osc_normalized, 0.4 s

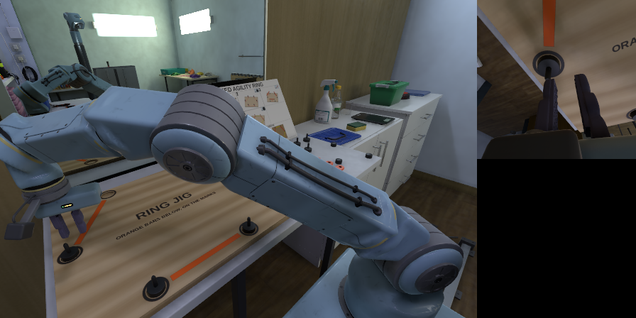R 519 463 77, 0 0 -100, -24 -97 0, 19. Base. Camera 25 400 399, 70 -56 -44, -63 -77 -3

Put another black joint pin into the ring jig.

[-0.009, -0.565, 0.074, 0.002, -0.003, -0.014, 0.46, 0.000, 0.000, 0.000]
